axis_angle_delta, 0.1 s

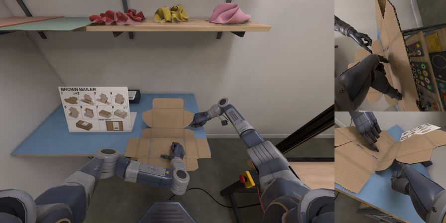R 567 -200 823, -1 9 -100, 1 100 9, 0, tips 24 84 87, 23 141 100, 5 40 64, -10 37 59, -21 37 54. L 418 -18 814, 59 57 -56, -67 74 4, 73, tips 15 12 123, 15 -107 123, 6 -44 74, -10 -40 66, -21 -39 60. Base. Head 0 45. Camera 113 0 1439, 71 0 -71, 0 -100 0

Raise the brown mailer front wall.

right position: -0.4 -4.3 1.3; rotation: -0.67 0.01 -0.75 6.7; thumb: 0.0 0.0 0.0; index: 0.3 0.1 -0.2; middle: 0.0 0.0 0.0; ring: 0.0 0.1 0.0; little: 0.0 0.0 0.0
left position: -0.1 0.1 -0.8; rotation: 0.65 0.76 0.01 2.8; gripper: 7.0; thumb: 0.0 0.0 0.0; index: 1.3 0.5 0.2; middle: 0.0 0.1 0.0; ring: 0.0 0.0 -0.1; little: 0.0 0.0 0.0
base: 0.0 0.0 0.0
head: -0.1 0.0
